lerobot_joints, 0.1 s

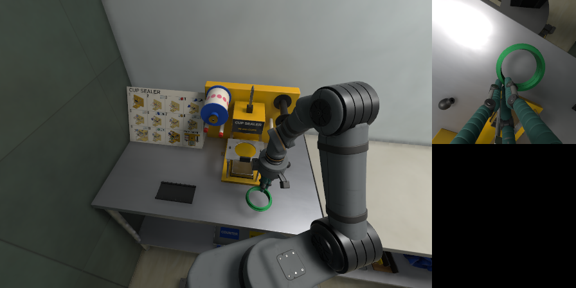R joints 86 -87 29 128 -7 27 -53, 366 -151 85, 0 0 -100, -73 69 0, 9. Torso joints 768. Base. Head -15 47. Camera 17 148 801, 66 -17 -73, -26 -97 0
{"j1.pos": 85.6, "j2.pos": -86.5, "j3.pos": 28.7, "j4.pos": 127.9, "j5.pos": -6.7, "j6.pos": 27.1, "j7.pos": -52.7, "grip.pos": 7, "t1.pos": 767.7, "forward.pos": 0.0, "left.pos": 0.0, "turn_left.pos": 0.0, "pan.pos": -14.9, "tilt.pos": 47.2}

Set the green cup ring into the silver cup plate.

{"j1.pos": 82.1, "j2.pos": -83.8, "j3.pos": 19.1, "j4.pos": 126.5, "j5.pos": -10.0, "j6.pos": 40.4, "j7.pos": -52.8, "grip.pos": 0, "t1.pos": 767.7, "forward.pos": 0.0, "left.pos": 0.0, "turn_left.pos": 0.0, "pan.pos": -14.9, "tilt.pos": 47.2}
